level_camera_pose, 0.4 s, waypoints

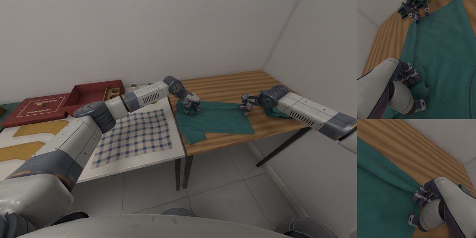R 381 487 501, 0 100 3, 8 -3 100, 27, tips 15 26 124, 21 68 125, 4 68 125, -13 68 122, -28 70 109. L 80 488 502, 3 100 1, -91 3 -41, 41, tips 15 -18 124, 21 -75 125, 4 -75 125, -12 -75 122, -27 -78 110. Base. Head 4 48. Camera 515, 0 74 67, 100 0 0
R595622375500600503508497600027t500500500i500500500m500500500r500500500l500500500 L520622376503600501409503459041t500500500i500500500m500500500r500500500l500500500 B500500500 E500500

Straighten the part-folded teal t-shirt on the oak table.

R595615372500600503508497600024t500501500i500501500m500499500r500498500l500498500 L520615373503600502413503450030t500494500i500505500m500505500r500505500l500504500
